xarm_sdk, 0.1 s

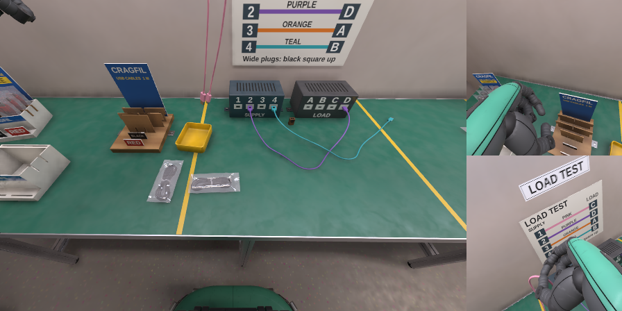R 583 8 436, 56 62 -56, 74 -67 0, 0, tips 18 38 107, 19 50 109, 6 45 63, -10 43 55, -22 42 51. L 547 334 321, 26 -33 -91, -78 -63 1, 5, tips 17 -32 107, 18 -61 108, 6 -44 74, -10 -40 66, -22 -39 59. Base. Head 0 35. Camera 193 -2 389, 65 0 -76, 0 -100 0
right.set_servo_cartesian([582.9, 8.4, 435.6, 179.9, -56.1, 48.1])
right.set_gripper_position(0)
right.move_thumb(18.2, 38.4, 107.1)
right.move_index(19.4, 50.2, 108.6)
right.move_middle(6.4, 45.2, 62.6)
right.move_ring(-9.8, 43.3, 55.3)
right.move_little(-22.2, 42.5, 50.8)
left.set_servo_cartesian([547.1, 333.5, 321.2, 179.6, -25.2, -50.9])
left.set_gripper_position(42)
left.move_thumb(17.3, -32.5, 106.8)
left.move_index(18.0, -61.1, 108.1)
left.move_middle(6.4, -43.5, 74.1)
left.move_ring(-10.0, -40.3, 66.1)
left.move_little(-21.5, -38.9, 59.3)
base.move(0.0, 0.0, 0.0)
head.move(0.0, 35.4)

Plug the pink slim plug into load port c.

right.set_servo_cartesian([582.4, 10.6, 435.9, 179.7, -56.0, 48.3])
right.move_thumb(19.1, 48.7, 101.0)
right.move_index(21.9, 39.6, 100.9)
right.move_middle(6.4, 45.2, 62.7)
right.move_ring(-9.9, 43.5, 55.0)
right.move_little(-21.8, 42.4, 51.1)
left.set_servo_cartesian([546.8, 335.4, 320.9, 179.6, -25.3, -50.9])
left.set_gripper_position(45)
left.move_thumb(18.0, -32.0, 106.4)
left.move_index(17.7, -61.6, 108.3)
left.move_middle(6.3, -43.7, 73.8)
left.move_ring(-10.0, -40.5, 66.5)
left.move_little(-21.0, -39.1, 59.1)
base.move(-0.1, 0.2, 0.0)
